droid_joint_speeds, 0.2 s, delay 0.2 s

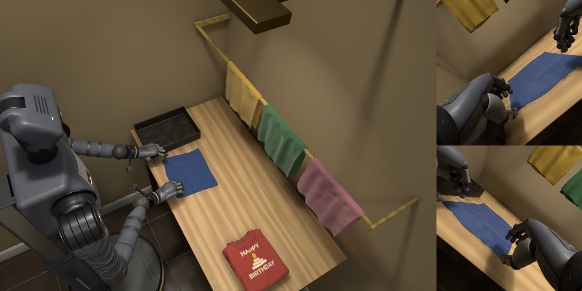R joints -1 8 -53 86 119 41 -101, 436 30 848, 46 10 -88, 86 18 47, 34, tips 15 22 124, 21 71 125, 4 72 125, -12 72 122, -27 74 109. L joints -16 30 -21 95 -40 -9 65, 451 226 848, 46 -11 -88, -86 20 -47, 34, tips 15 -22 124, 21 -71 125, 4 -72 125, -13 -71 122, -28 -73 109. Torso joints 881. Base. Camera 190 -693 2248, 33 49 -81, 86 -50 4

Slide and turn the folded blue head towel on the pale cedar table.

[-0.01, 0.04, 0.00, 0.21, 0.17, 0.10, -0.21, 0.64, 0.000, 0.000, 0.000, 0.000, 0.000, 0.000, 0.000, 0.000, 0.000, 0.000, 0.000, 0.000, 0.000, 0.000, 0.000, -0.01, 0.18, -0.07, 0.23, 0.15, -0.18, -0.01, 0.64, 0.000, 0.000, 0.000, 0.000, 0.000, 0.000, 0.000, 0.000, 0.000, 0.000, 0.000, 0.000, 0.000, 0.000, 0.000, 0.000, 0.000, 0.000, 0.00]
